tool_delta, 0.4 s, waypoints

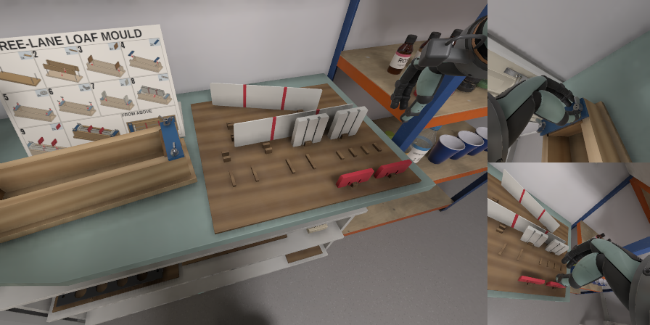R 262 217 300, 0 100 0, 18 0 98, 21, tips 13 22 105, 20 56 105, 6 56 105. L -594 350 281, 0 100 0, 78 0 62, 17, tips 13 -24 104, 20 -54 105, 5 -54 106. Base. Head 0 40. Camera 468, 0 76 65, 100 0 0

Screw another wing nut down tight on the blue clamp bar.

R501499499t500499500i500500500m500500500 L502497500499500574495t500500500i500501500m500509500 B500500500 E500500
